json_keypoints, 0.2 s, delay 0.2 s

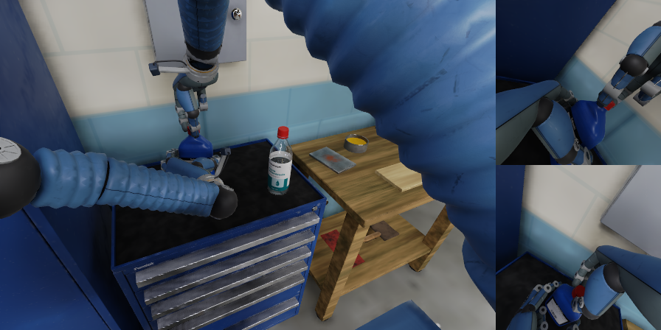R 859 -159 1187, 0 2 -100, 100 1 0, 28, tips 22 47 197, 41 98 198, 12 106 200, -19 69 90. L 858 -161 1067, 84 -45 -30, -48 -88 -1, 108, tips 25 -7 198, 42 -141 200, 10 -141 200, -19 -69 90. Camera 105 -35 1563, 75 -32 -58, -39 -92 0
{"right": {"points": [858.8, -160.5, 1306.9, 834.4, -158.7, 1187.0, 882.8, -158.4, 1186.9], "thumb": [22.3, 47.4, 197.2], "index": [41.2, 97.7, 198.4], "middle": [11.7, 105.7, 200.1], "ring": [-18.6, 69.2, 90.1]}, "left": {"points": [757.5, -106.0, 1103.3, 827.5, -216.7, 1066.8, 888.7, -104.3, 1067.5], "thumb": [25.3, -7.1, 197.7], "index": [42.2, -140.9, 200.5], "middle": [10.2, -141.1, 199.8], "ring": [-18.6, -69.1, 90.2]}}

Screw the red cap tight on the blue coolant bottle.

{"right": {"points": [858.9, -160.5, 1307.0, 841.9, -159.9, 1187.1, 875.1, -161.3, 1186.9], "thumb": [30.4, 63.3, 193.2], "index": [40.8, 96.1, 198.0], "middle": [10.7, 93.2, 195.7], "ring": [-18.6, 69.4, 90.1]}, "left": {"points": [758.0, -107.3, 1103.4, 832.6, -210.7, 1066.9, 885.5, -110.7, 1067.2], "thumb": [28.3, -28.8, 197.5], "index": [42.0, -131.9, 200.8], "middle": [9.6, -129.4, 198.7], "ring": [-18.5, -68.7, 90.2]}}
